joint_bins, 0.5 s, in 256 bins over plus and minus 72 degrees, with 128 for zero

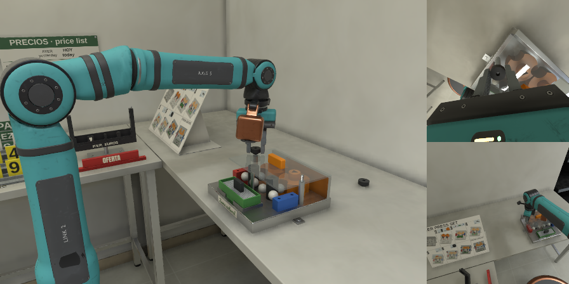R joints -29 -5 101 0 84 137, 538 263 116, 0 0 -100, 95 -31 0, 31. Camera 341 -631 446, 7 95 -32, 100 -9 -3

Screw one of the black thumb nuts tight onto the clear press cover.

128 128 128 128 128 150 107
